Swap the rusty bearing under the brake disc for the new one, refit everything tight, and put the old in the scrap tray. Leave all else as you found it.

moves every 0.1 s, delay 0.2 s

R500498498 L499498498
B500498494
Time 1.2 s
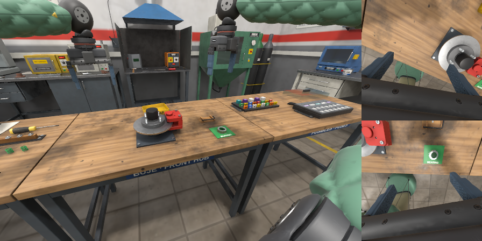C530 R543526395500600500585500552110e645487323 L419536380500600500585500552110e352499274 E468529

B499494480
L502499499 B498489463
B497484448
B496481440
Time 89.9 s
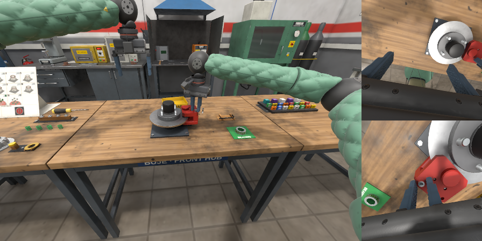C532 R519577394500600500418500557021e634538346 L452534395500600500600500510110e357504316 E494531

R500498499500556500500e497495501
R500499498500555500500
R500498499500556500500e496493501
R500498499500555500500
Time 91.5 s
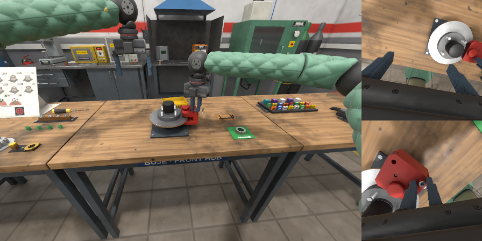C532 R519577394500600500578500437021e634523343 L452535395500600500600500510110e357504316 E494531

R500498498500532500500
R500499499501512500500
hold
R499498499500500500480
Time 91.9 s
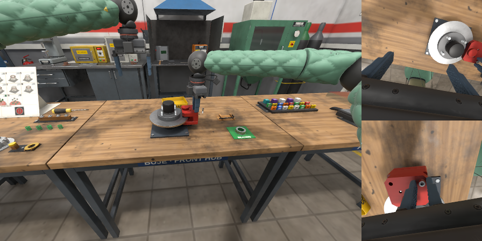C532 R519576394500600499521499402021e634519342 L452534395500600500600500510110e357504316 E494531

hold
hold
R500499499
hold
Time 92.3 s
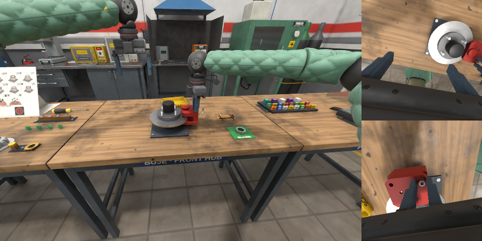C532 R519576394500600500519500402014e634519341 L452534395500600500600500510110e357504316 E494531

hold
R500499499500496500500
R500499499500478500500e497506504
R500499499500458500500
R500499500500447500500e498513506
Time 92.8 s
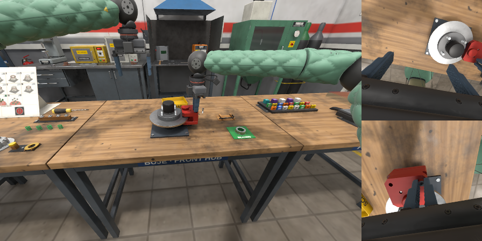C532 R519576394500600500521500402011e634519342 L452534395500600500600500510110e357504316 E494531

R500499500500444501500
R500499500500445501500e498514506
R500499500500444500500
R500499500501445500500e497513506
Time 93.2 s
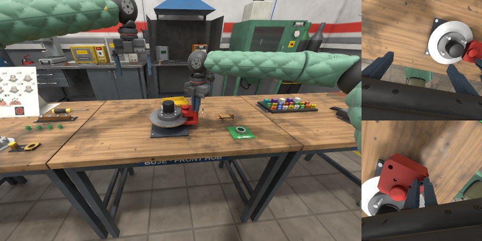C532 R519576394500600500578500438011e634523343 L452534395500600500600500510110e357504316 E494531

R500499500501444500500
R499499500501445500500e496512506
R499499500500444500500
R499499500500445500500e498512505
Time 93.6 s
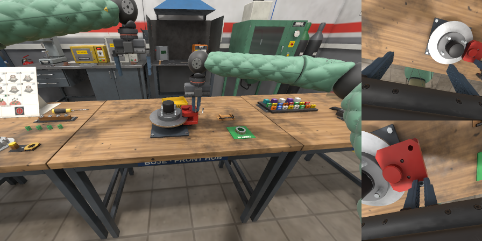C532 R519576394500600500599500513011e635527344 L452534396500600500600500510110e357504316 E494531

R499499500500444501500
R499499500500444501500e497512505
R499499500501445501500
R499499500501444500500e496511505
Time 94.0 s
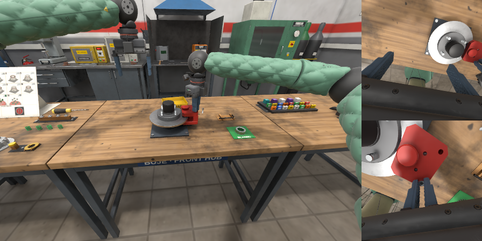C532 R519576394500600499559500581011e634531345 L452534395500600500600500510110e357504316 E494531

R499499499500445500500
R498499499500445500500e496510505
R498499499500445501500
R499499499500444501500
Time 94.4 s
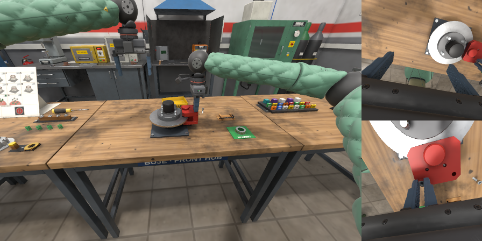C532 R519576394500600500482500598011e634535346 L452534395500600500600500510110e357504316 E494531

R499499499500444500500e496512505
R499499499500445500500
R499499499500445501500e496509504
R499499499500446500500
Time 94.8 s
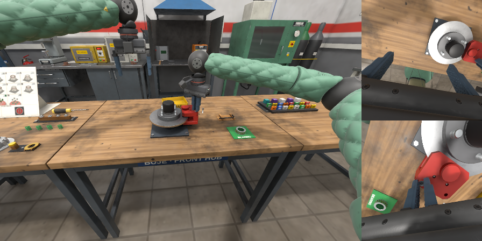C532 R519576394500600500417500555011e634538346 L452534395500600500600500510110e357504316 E494531

R499499498500445500500e496509504
R499499498500444501500
R499499499500449501500
R500499499500466500500e497506503
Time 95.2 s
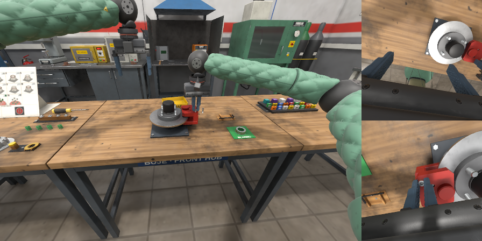C532 R519576394500600500402500478011e634541347 L452534395500600500600500510110e357504316 E494531

hold
hold
hold
R500499499500500500510
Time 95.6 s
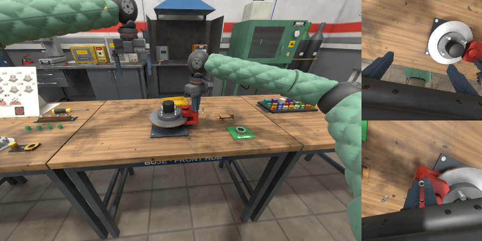C532 R519576394500600500425500434011e634542347 L452534395500600500600500510110e357504316 E494531

hold
hold
hold
R500498498500504500500
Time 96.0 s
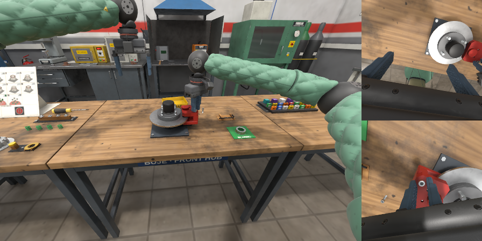C532 R519576394500600500425500434021e634542347 L452534395500600500600500510110e357504316 E494531

R500498498500522500500
R500498499500543500500
R499499499500554500500e498496501
R499499499500555500500
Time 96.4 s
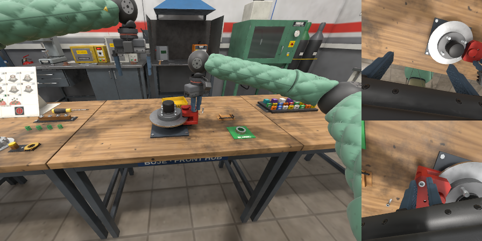C532 R519576394500600500412500452021e634542347 L452534395500600500600500510110e357504316 E494531

R500498499501554500500
R500499499500556500500e497496501
R500498499500555500500
R500498499500555500500e497494501
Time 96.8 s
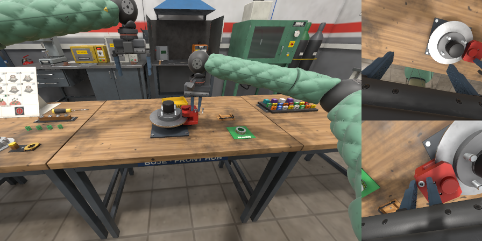C532 R519576394500600500404500529021e634540347 L452534395500600500600500510110e357504316 E494531

R499499499500555500500
R499499499500555500500e497494501
R500498499500555500500
R500497499500555500500
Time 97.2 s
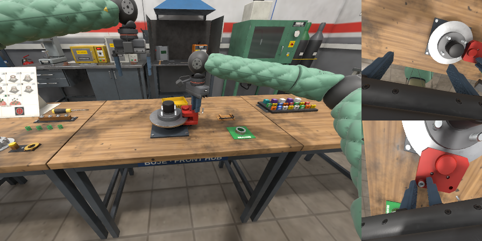C532 R519577394500600500455500589021e635537346 L452534395500600500600500510110e357504316 E494531

R500499499500556500500e497495501
R500499499500555500500
R500498498500555500500e496493501
R500499498500556500500
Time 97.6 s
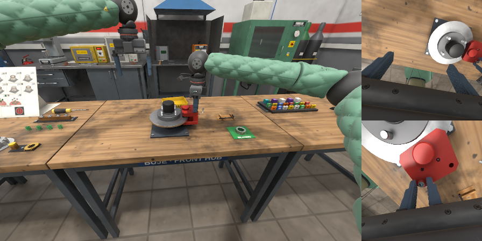C532 R519576394500600500533500594021e635533345 L452534395500600500600500510110e357504316 E494531

R499498499500556500500e496493501
R499498499500556500500
R500498499500555500500e496491500
R500499499500555500500
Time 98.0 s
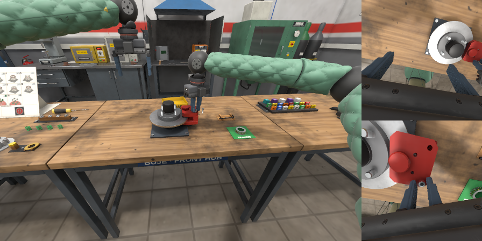C532 R519576394500600500591500541021e635530344 L452534395500600500600500510110e357504316 E494531

R500498499500555500500
R500499499500556500500e496494501
R500498499500555500500
R500497499501556500500e496491500
